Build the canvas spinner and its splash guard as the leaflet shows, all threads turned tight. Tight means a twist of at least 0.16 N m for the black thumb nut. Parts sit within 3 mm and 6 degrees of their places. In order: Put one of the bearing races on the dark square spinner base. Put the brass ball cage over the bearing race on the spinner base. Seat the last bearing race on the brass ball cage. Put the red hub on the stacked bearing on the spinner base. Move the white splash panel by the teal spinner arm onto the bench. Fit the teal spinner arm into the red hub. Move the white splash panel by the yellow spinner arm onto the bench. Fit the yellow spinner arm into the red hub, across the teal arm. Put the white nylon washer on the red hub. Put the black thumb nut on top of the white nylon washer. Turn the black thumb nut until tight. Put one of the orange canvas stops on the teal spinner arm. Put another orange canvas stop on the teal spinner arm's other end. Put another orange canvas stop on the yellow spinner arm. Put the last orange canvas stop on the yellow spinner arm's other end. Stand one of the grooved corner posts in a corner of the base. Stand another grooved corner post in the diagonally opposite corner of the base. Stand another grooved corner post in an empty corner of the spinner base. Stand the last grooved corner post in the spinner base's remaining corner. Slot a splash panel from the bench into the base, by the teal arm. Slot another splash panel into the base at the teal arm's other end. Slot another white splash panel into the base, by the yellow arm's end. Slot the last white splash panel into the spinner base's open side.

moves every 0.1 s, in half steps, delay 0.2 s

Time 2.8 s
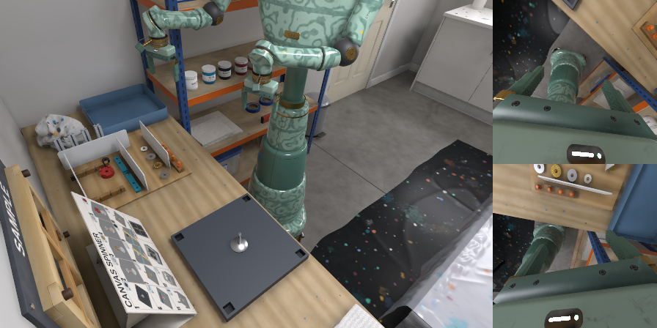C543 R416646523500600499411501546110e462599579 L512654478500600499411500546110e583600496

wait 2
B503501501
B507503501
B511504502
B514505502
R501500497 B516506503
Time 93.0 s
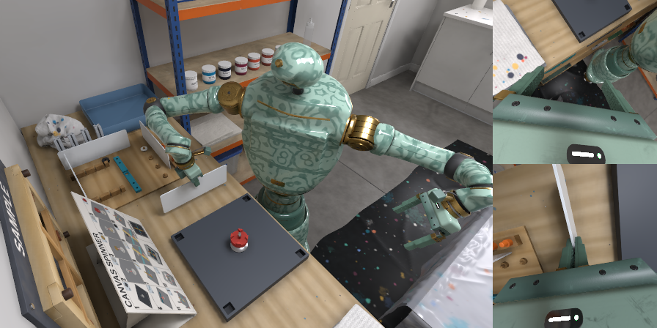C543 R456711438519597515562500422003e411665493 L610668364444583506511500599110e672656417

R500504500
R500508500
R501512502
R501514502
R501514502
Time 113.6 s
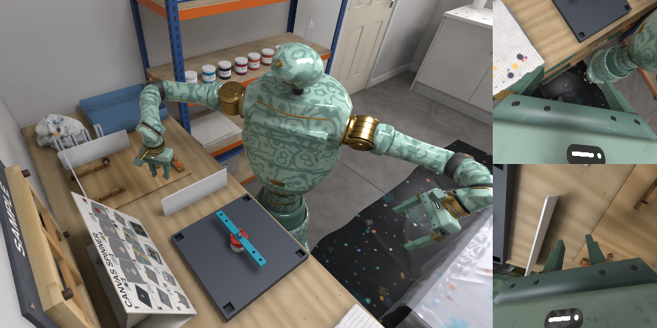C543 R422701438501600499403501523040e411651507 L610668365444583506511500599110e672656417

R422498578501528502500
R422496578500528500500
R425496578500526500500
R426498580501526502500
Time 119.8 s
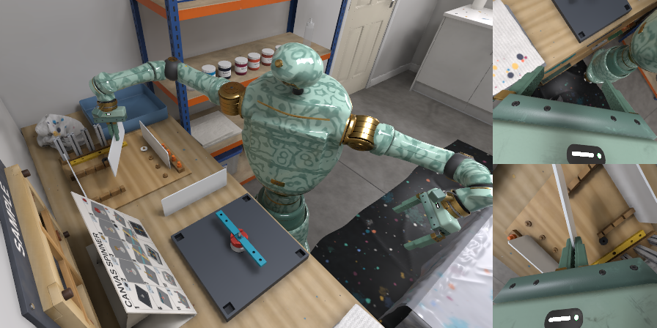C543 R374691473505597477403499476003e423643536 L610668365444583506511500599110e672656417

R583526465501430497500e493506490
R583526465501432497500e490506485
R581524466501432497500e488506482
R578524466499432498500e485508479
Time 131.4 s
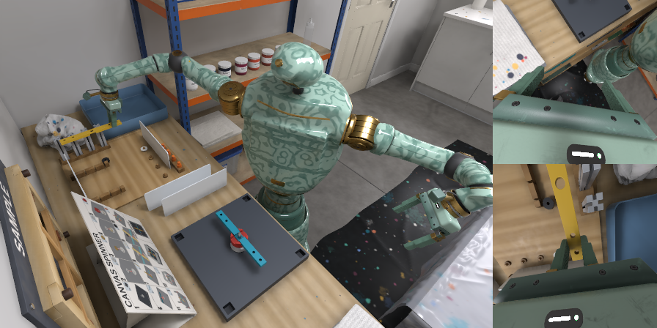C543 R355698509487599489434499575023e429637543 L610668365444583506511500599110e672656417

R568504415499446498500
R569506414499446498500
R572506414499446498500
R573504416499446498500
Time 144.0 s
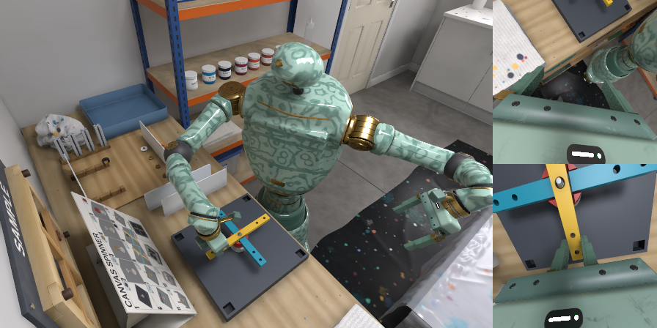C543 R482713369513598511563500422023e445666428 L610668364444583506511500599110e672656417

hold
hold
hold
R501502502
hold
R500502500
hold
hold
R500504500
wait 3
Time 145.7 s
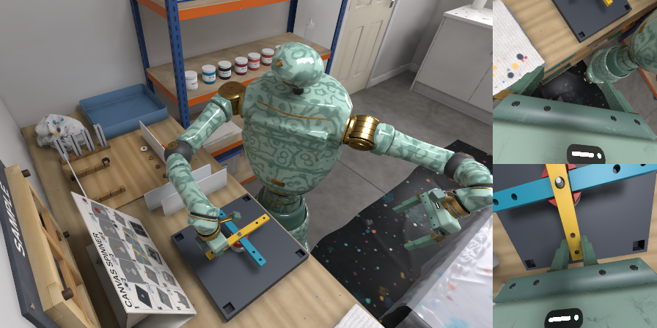C543 R481713368513599511563500422023e445666428 L610668365444583506511500599110e672656417

hold
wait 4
R501498502
R502498503
hold
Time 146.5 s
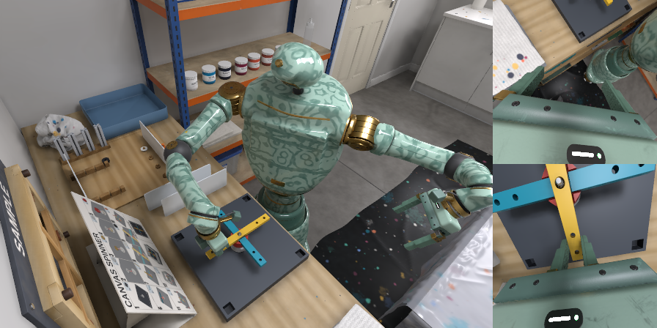C543 R481712368513599511563500422023e445665428 L610668364444583506511500599110e672656417

hold
hold
R500498500
hold
R498496501
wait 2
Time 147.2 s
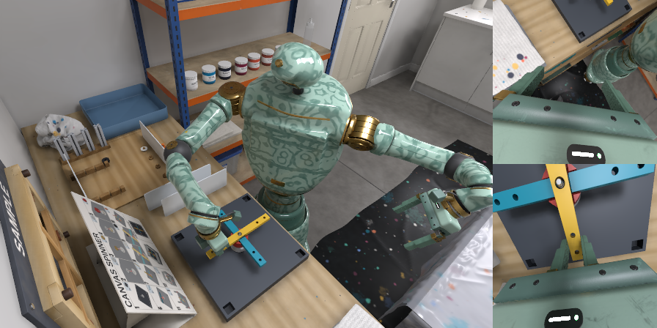C543 R482712368513599511563500422023e445665428 L610668364444583506511500599110e672656417

hold
R500502500
R500504500
R501506502
R501506502
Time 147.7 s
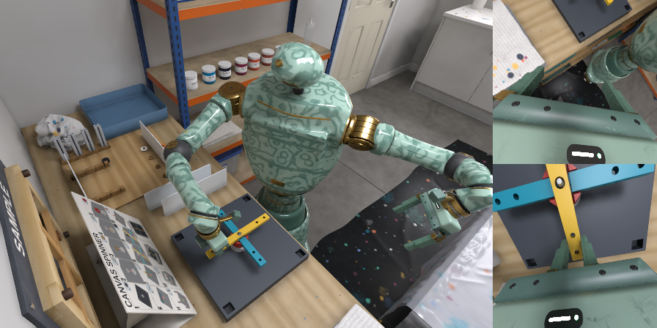C543 R481712368513599511563500422023e445665428 L610668364444583506511500599110e672656417

R500504500
R500506500
hold
hold
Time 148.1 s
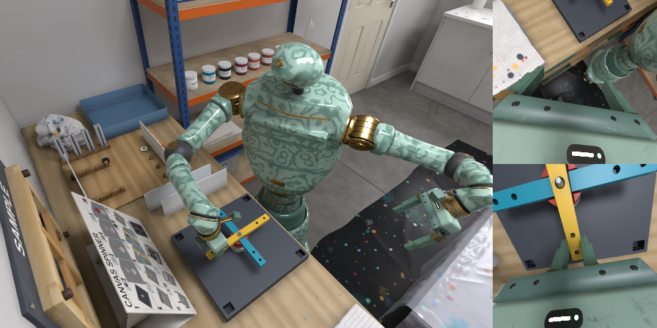C543 R481713368514598511563500422023e445666428 L610668365444583506511500599110e672656417

hold
R500500500
R500496500
R500494500
R500492500
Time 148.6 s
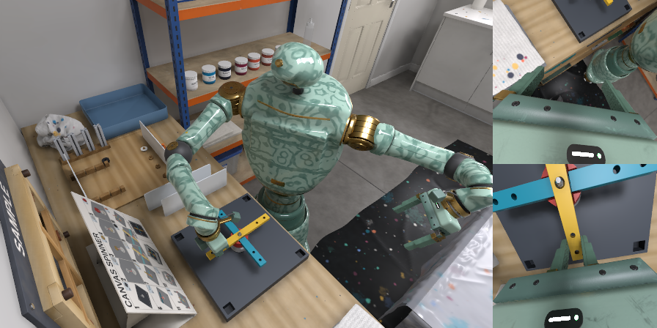C543 R482713368514598511563500422023e445666428 L610668365444583506511500599110e672656417

R500492500
hold
hold
hold
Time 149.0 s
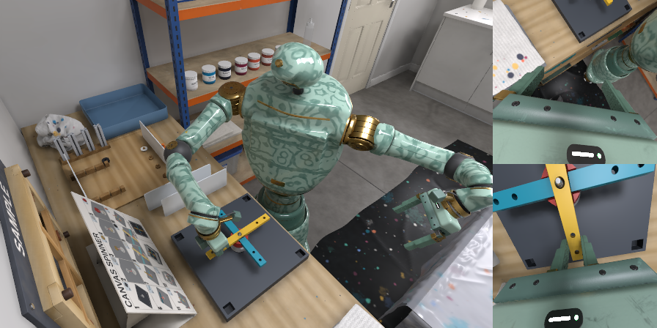C543 R481712368513599511563500422023e445665428 L610668365444583506511500599110e672656417

R501502502
R501506502
R501508502
R500506500
R500504500
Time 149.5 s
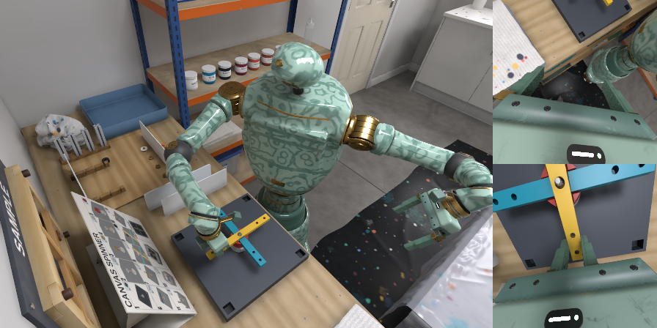C543 R482713368513599511563500422023e445666428 L610668364444583506511500599110e672656417

hold
hold
hold
hold
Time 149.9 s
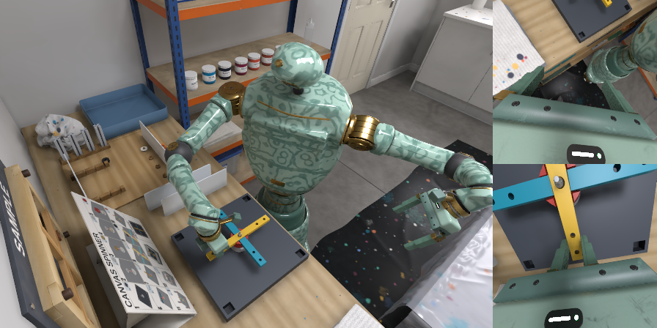C543 R482714368513599511563500422023e446666428 L610668365444583506511500599110e672656417

R500500500
hold
R501500502
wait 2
R500500500500502500517
hold
R500500500500500500500
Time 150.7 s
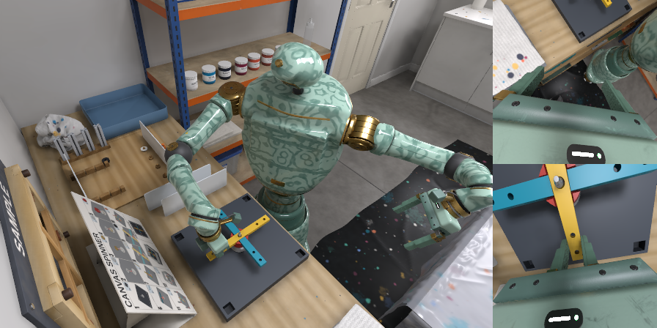C543 R482714368513599511563500422023e446666428 L610668364444583506511500599110e672656417

hold
R499498503
hold
hold
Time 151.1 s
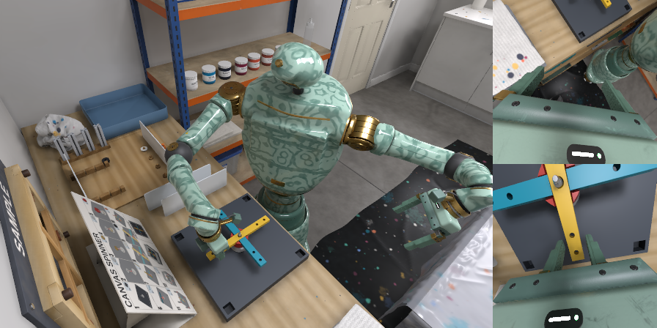C543 R482714368513599511563500422040e446667428 L610668364444583506511500599110e672656417

hold
R500488500500500500506
R499476503500502500500
R492464510500508500500
R481462522500514500500
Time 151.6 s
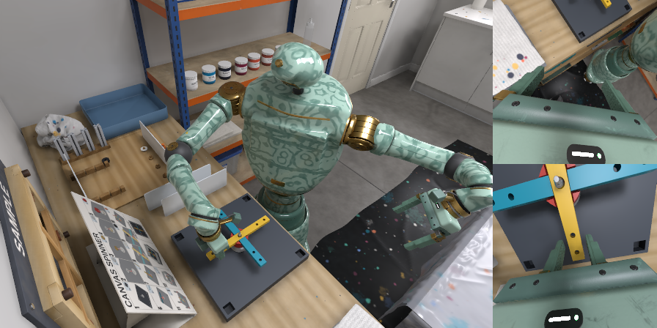C543 R482713368513599511563500422047e446666428 L610668364444583506511500599110e672656417

R463470542498528501500e445490540
R448486562499542503500
R440494575499552503500
R436496580501556502500
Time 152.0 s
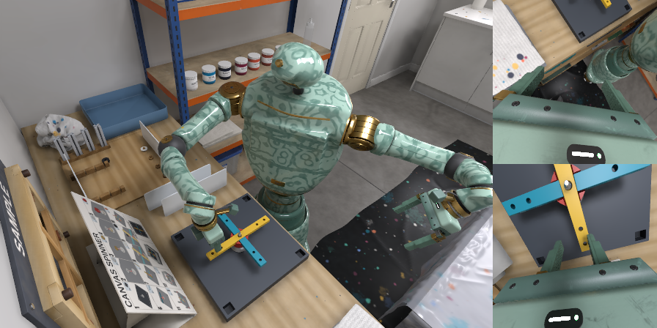C543 R478706373513599508553500415046e438662433 L610668364444583506511500599110e672656417

R434496581501556502500
R432496581501556502500
R432496581502556503500
R432496581502556503500
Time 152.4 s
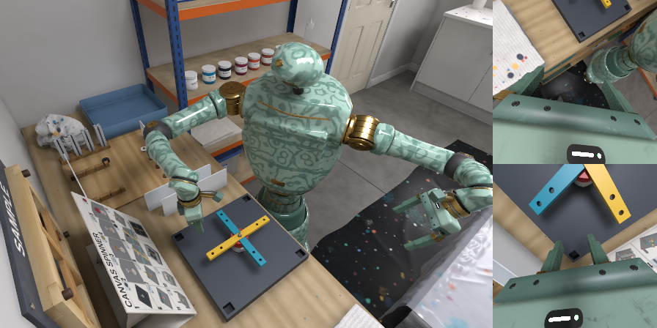C543 R464705389514599502516500401046e422660451 L610668365444582506511500599110e672656417

R432496581502556503500
R433498582502556503500
R433498582502556503500
R432498581502556503500
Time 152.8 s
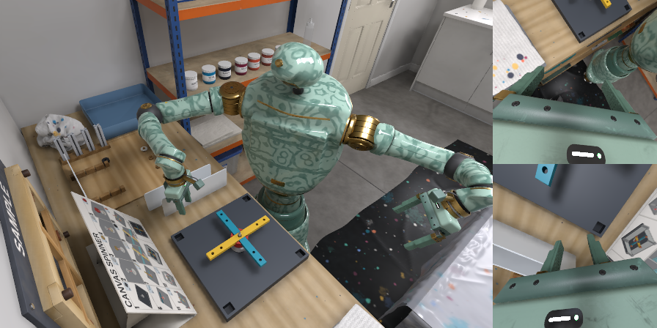C543 R448704408511599496470500405046e411656478 L610668365444582506511500599110e672656417

R430498582502556503500
R431500584504556502500
R433500582504554502500
R432504581504554502500
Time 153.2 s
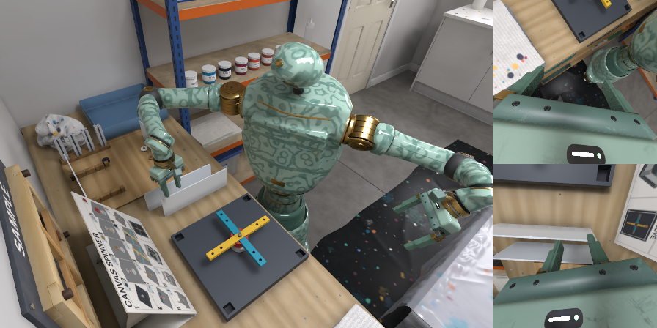C543 R434704426507600494434500425046e410651501 L610668365444583506511500599110e672656417

R433510580504556502500
R434514581504556502500
R433518582504554502500
R433518582503554501500
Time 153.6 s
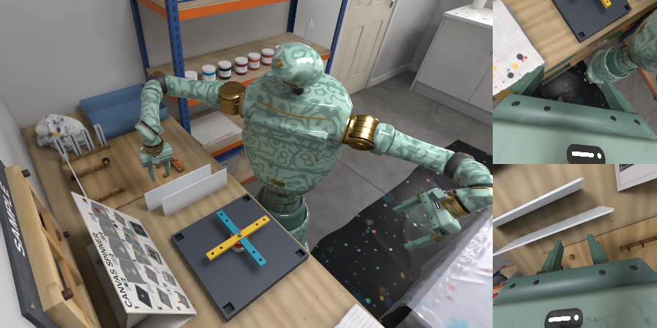C543 R419706443503600494409500459046e415646521 L610668365444583506511500599110e672656417

R433520582503556501500
R434520581504556502500e531486552
R433520582504554502500e528488541
R434518581503554501500e525488534
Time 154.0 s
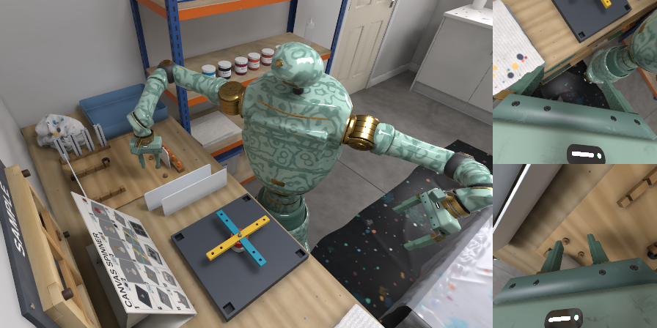C543 R407709459501600495400501494046e420642531 L610668365444583506511500599110e672656417

R434518581503556501500e522490529
R434518581503554501500e517492522
R436520580504554499500e512492514
R439518578504552499500e508494509
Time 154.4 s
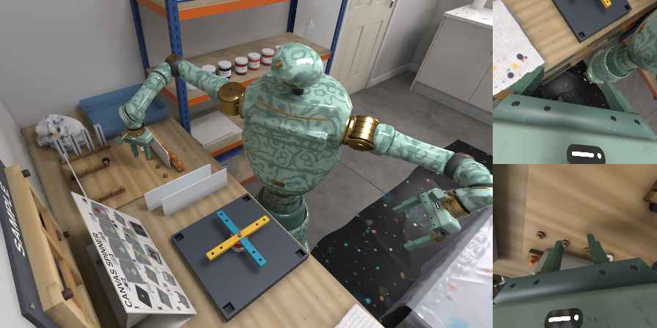C543 R392714476499600497406500535046e426640539 L610668365444583506511500599110e672656417

R446516566503546501500e503500505
R455514555502538499500
R468510541500528500500
R477506530501520502500
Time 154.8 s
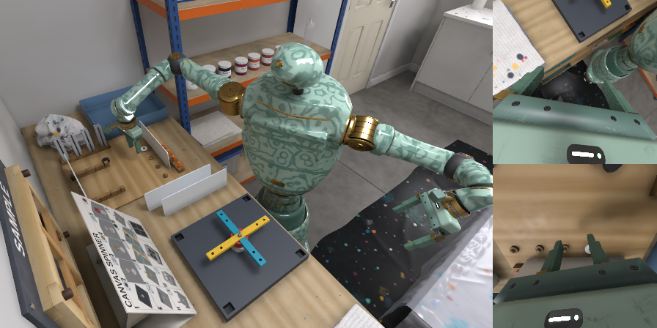C543 R378718494500600500428500570046e427639541 L610668365444583506511500599110e672656417

R487502516
hold
R500500500500500500500
hold
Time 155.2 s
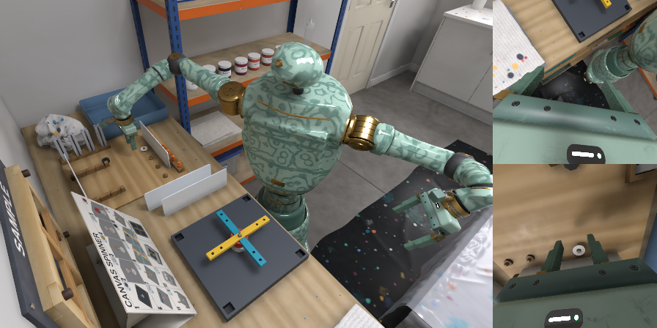C543 R374719500500600500437500578046e427639541 L610668365444583506511500599110e672656417

R503500501
R509502506
R518506512
R526510521
R533514526
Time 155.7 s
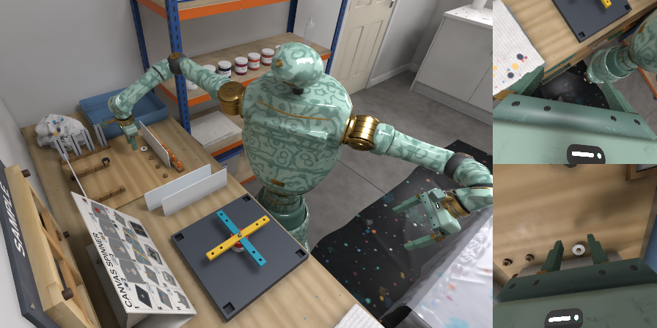C543 R376720501500600500437500578046e428638542 L610668365444583506511500599110e672656417

R533518526
R531522525e519502521
R520528518
R510530508
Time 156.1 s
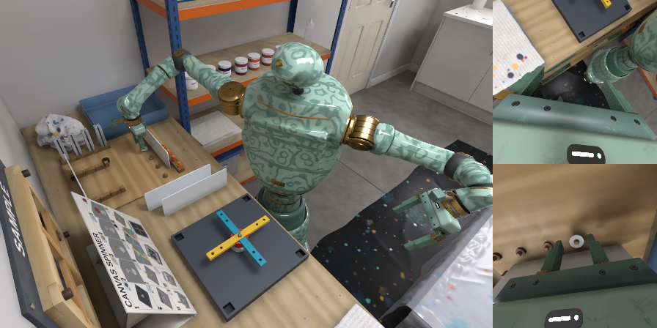C543 R382724505500600500437499578046e432637546 L610668365444583506511500599110e672656417

R501526502
R499518498
R500510500
hold
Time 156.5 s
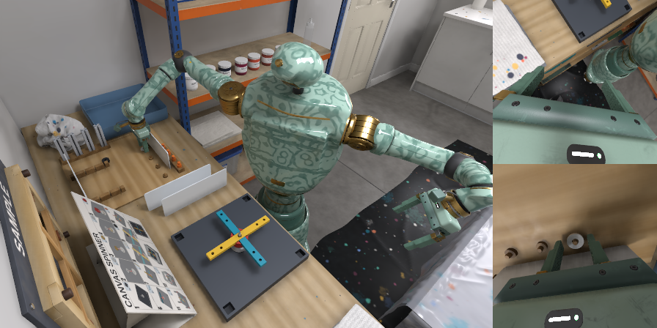C543 R384729507500600500437500578046e433638547 L610668365444583506511500599110e672656417

hold
hold
R500498500500500500478
hold
hold
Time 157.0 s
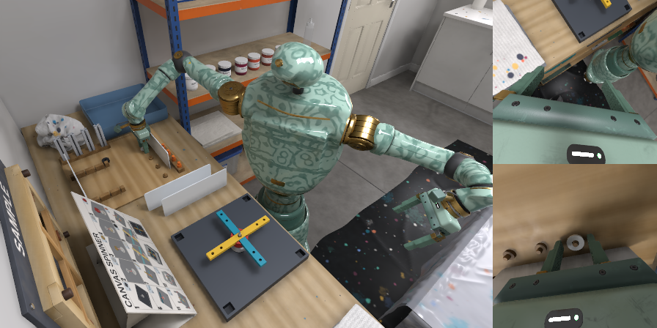C543 R384730507500600500437500578046e432639546 L610668365444583506511500599110e672656417

hold
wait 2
R501490502500500500504
R502476499
R503462491
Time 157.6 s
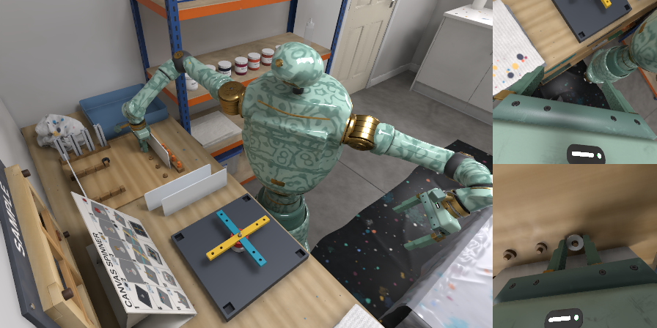C543 R384730507500600500437500578031e432639546 L610668365444583506511500599110e672656417

R507456475500498500500
R518462449500494500500e495496493
R526472424500490500500e483502482
R530476406499488498500e472502470
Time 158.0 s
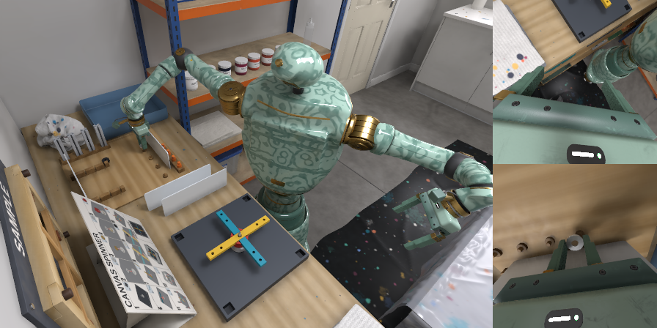C543 R385722503499600500437499577031e433636547 L610668365444583506511500599110e672656417

R535476399499486498500e466508465
R539476398500486500500
R539474398500486500500
R541476401500486500500
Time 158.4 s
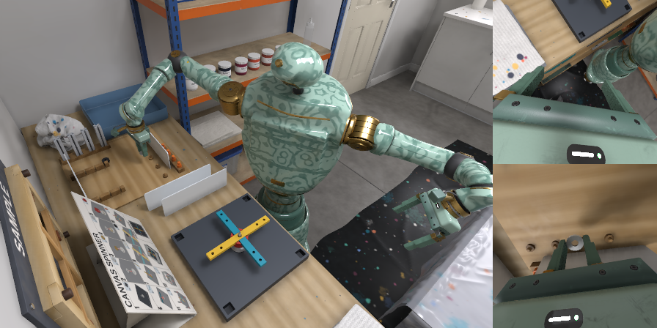C543 R392716483500600500430500571031e428637542 L610668365444583506511500599110e672656417

R543474400499486498500
R547474402499486498500
R550474403500488500500
R555474407500488500500
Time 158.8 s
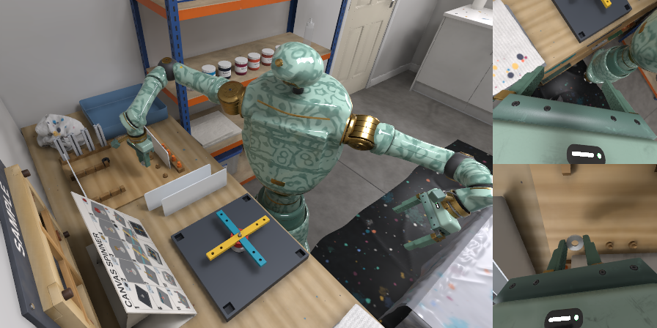C543 R401711461500600501423500563031e420640531 L610668365444583506511500599110e672656417

R556474408498486501500
R560480410497486499500
R567486413499486498500
R570490415500484500500
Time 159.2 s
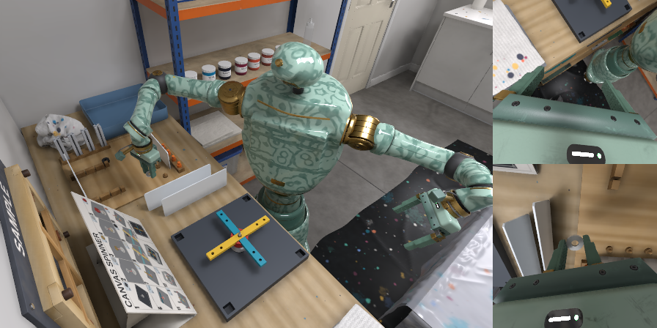C543 R414705439500600500416500554031e412650511 L610668365444583506511500599110e672656417

R576494416500484500500e493526401
R579498421499486498500e500520401
R584498428499486498500e507516401
R587498433499486498500
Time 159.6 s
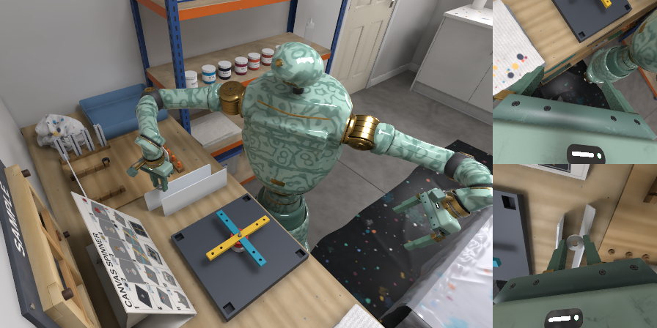C543 R428704422500600501411500546031e410655495 L610668365444583506511500599110e672656417

R588496434498486501500
R594498438498486501500
R596498442499486498500
R598498445499486498500
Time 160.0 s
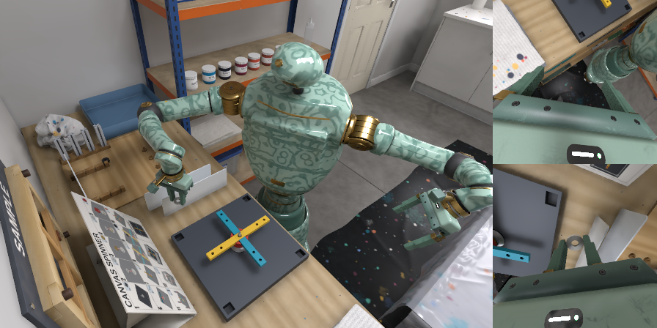C543 R449704406499600501406499535031e414658468 L610668365444583506511500599110e672656417

R599496449499486498500
R601496453499486498500e550504414
R602496454499486498500e558506419
R599498457499486498500e563504423
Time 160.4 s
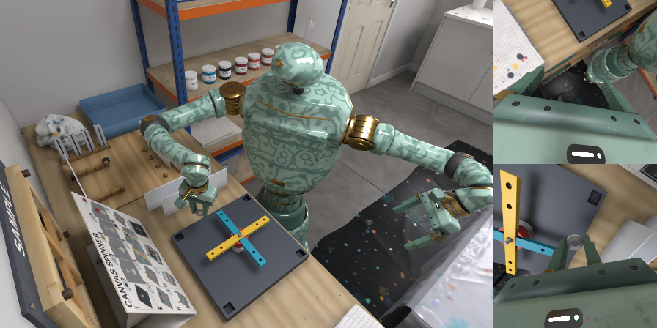C543 R468703396500600501404500526031e420658453 L610668364444583506511500599110e672656417

R595496459497486499500e565500431
R584498467497490499500e560500442
R570496471499492498500e553498454
R551498479499492498500e542504469
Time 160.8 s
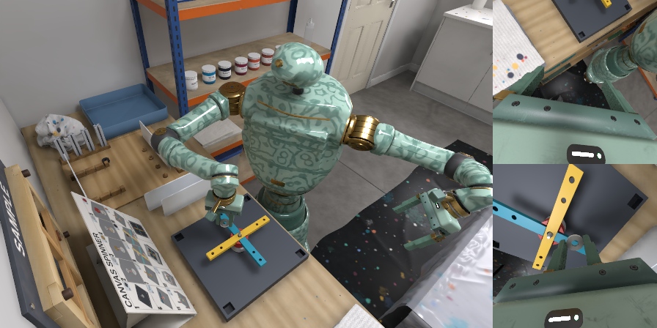C543 R489703387500600501401500516031e434658436 L610668364444583506511500599110e672656417

R536498485
R520500494500498500500
hold
hold
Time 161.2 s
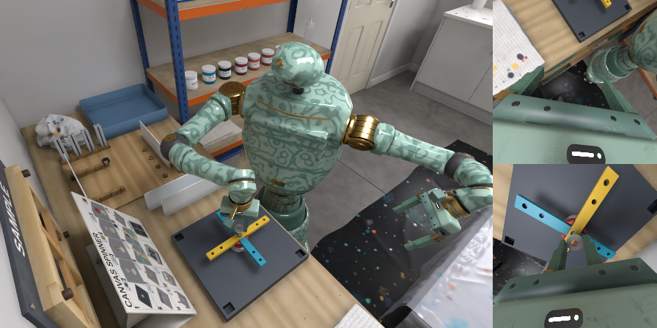C543 R499702382500600500401500512031e443658428 L610668365444583506511500599110e672656417

hold
hold
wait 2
R498508501
R498518501
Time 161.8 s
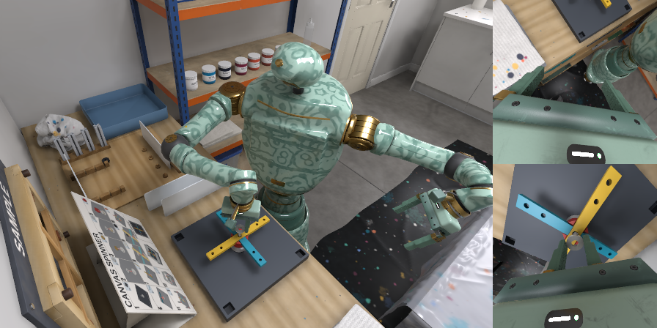C543 R499703382500600501401500512031e444658428 L610668364444583506511500599110e672656417

R498526501
R501528502
R501526502
R501522502
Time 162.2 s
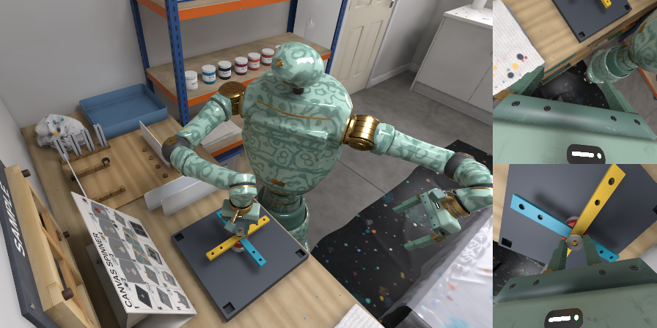C543 R499707382500600501401500512031e444661428 L610668364444583506511500599110e672656417

R498516501
R500512500
R500506500
hold
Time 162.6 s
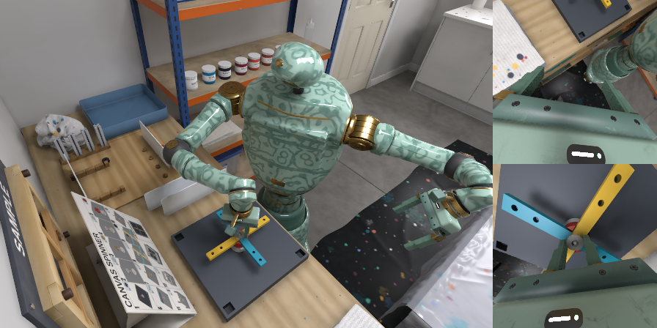C543 R499711382500600501401500512031e444664429 L610668364444583506511500599110e672656417

hold
R501498502500500500515
hold
R500500500
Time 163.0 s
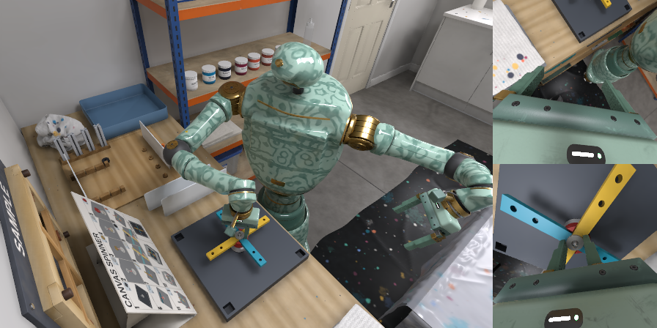C543 R499712382500600501401500512033e445665429 L610668364444583506511500599110e672656417

hold
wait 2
R498488501
R495476503
R485464510
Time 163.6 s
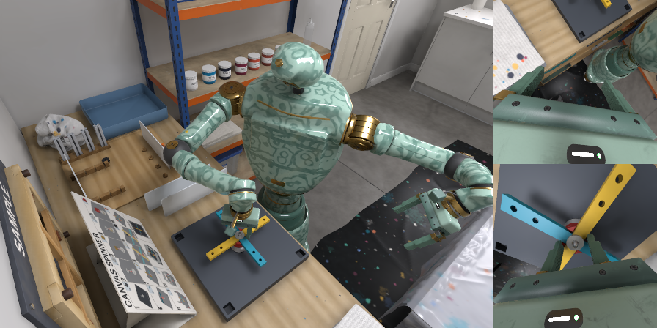C543 R499712382500600501401500512046e445665429 L610668365444583506511500599110e672656417

R473460521500498500500
R449468535500496500500e452486533
R426484548500494500500e435500554
R413496557500492500500e428504571
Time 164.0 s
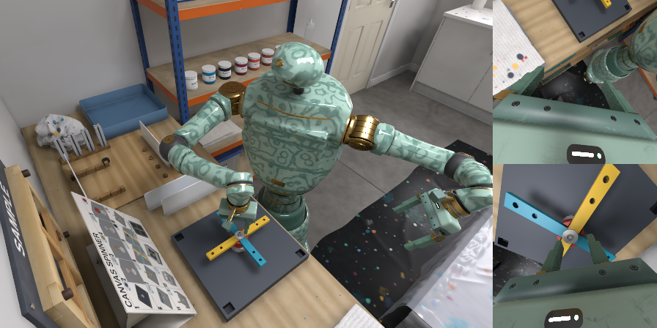C543 R496705384500600500401500511046e441660430 L610668364444583506511500599110e672656417

R408498563500492500500e430504582
R406502564501494502500
R403502564501494502500
R403502564503492501500
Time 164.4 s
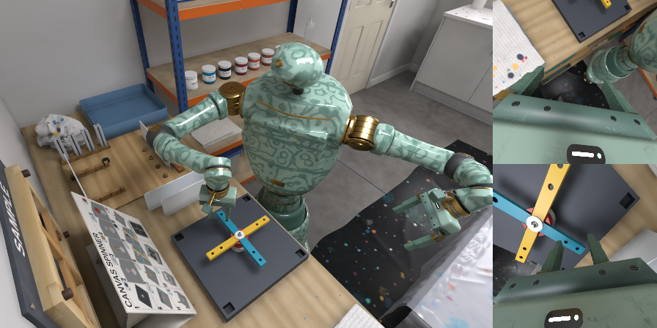C543 R479703396500600500400500506046e426660445 L610668364444583506511500599110e672656417

R404502566503492501500
R404502566501492502500e463502605
R403502564501494502500
R403502564501494502500
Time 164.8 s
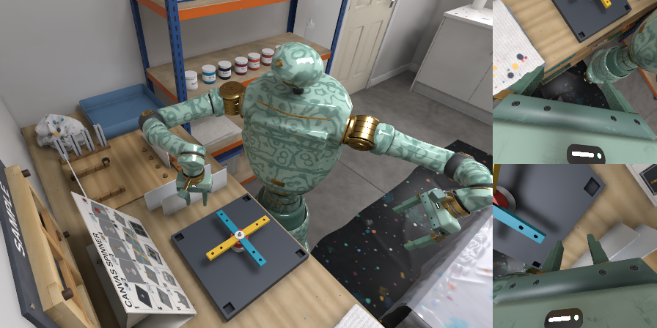C543 R458704409500600500400500501046e415660466 L610668365444583506511500599110e672656417

R406502564500492500500
R406502564502492499500
R405502563503494501500
R405502563501494502500
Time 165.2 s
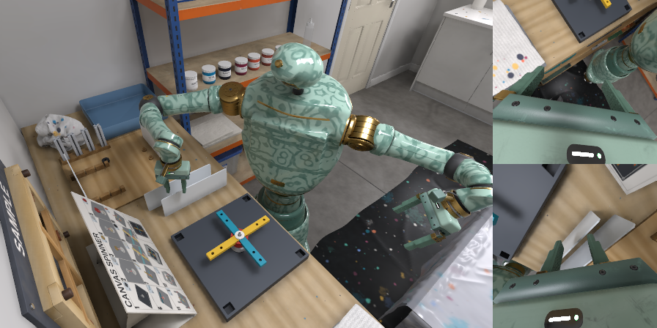C543 R438704423500600499400500496046e410658490 L610668364444583506511500599110e672656417

R406504564501492502500
R406508564501492502500
R406514562500492500500
R406520562500492500500
